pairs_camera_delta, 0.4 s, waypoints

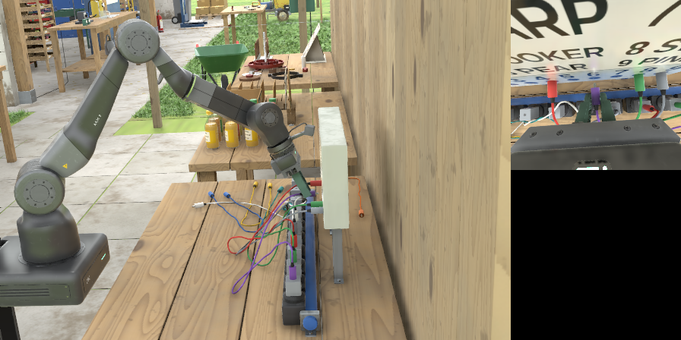R 133 55 1737, 48 84 24, -6 31 -95, 15. Base. Camera 794, -7 -95 -31

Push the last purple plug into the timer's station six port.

position x=+17 y=-1 z=-2 grip=-14 | base forward=+0 left=+0 turn_left=+0.0
